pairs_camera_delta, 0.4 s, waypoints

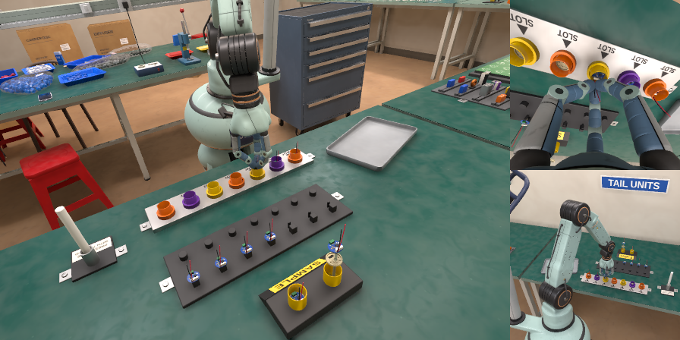R 3 -19 692, 13 83 54, 94 -27 18, 1, tips 0 -8 146, 8 4 147, -7 4 147. Base. Camera 439, -9 -82 -57

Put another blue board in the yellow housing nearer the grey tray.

position x=+0 y=+0 z=+0 grip=+2 thumb thumb_x=+0 thumb_y=-2 thumb_z=+0 index index_x=+2 index_y=+1 index_z=+0 middle middle_x=-2 middle_y=+1 middle_z=+0 | base forward=+0 left=+0 turn_left=+0.0
